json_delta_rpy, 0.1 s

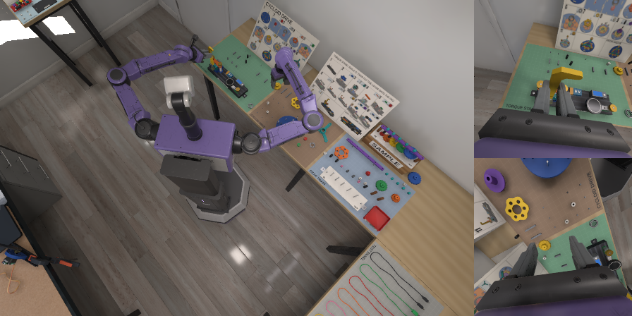R 488 -342 183, 0 0 -100, -54 84 0, 63. L 633 83 178, 61 -48 -63, -62 -78 0, 17. Base. Camera -349 -288 1374, 30 8 -95, 16 -99 -4

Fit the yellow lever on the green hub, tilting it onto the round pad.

{"left": {"position": {"x": -2.0, "y": 0.2, "z": -0.2}, "grip": 0.11}}
